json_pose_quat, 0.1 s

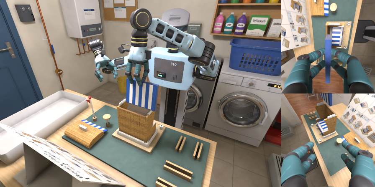R 402 -252 254, 35 66 -67, 88 -47 0, 68, tips 19 -42 131, 19 42 131, -19 42 131, -19 -42 131. L 525 14 341, 13 1 -99, -99 0 -13, 7, tips 19 12 130, 19 -12 131, -19 -12 131, -19 12 131. Base. Camera 996 299 600, -75 -43 -50, -50 87 0
{"right": {"position": [0.402, -0.252, 0.254], "rotation": [0.209, -0.783, -0.472, -0.347], "gripper": 0.068, "thumb": [0.019, -0.042, 0.131], "index": [0.019, 0.042, 0.131], "middle": [-0.019, 0.042, 0.131], "ring": [-0.019, -0.042, 0.131]}, "left": {"position": [0.525, 0.014, 0.341], "rotation": [0.049, -0.706, 0.705, -0.043], "gripper": 0.007, "thumb": [0.019, 0.012, 0.130], "index": [0.019, -0.012, 0.131], "middle": [-0.019, -0.012, 0.131], "ring": [-0.019, 0.012, 0.131]}, "base": [0.000, 0.000, 0.000]}

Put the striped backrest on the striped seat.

{"right": {"gripper": 0.069, "thumb": [0.019, -0.043, 0.131]}, "left": {"position": [0.514, -0.022, 0.332], "rotation": [0.053, -0.705, 0.705, -0.053], "gripper": 0.000, "thumb": [0.019, -0.010, 0.119], "index": [0.019, 0.023, 0.109], "middle": [-0.019, 0.019, 0.111], "ring": [-0.019, -0.019, 0.111]}}
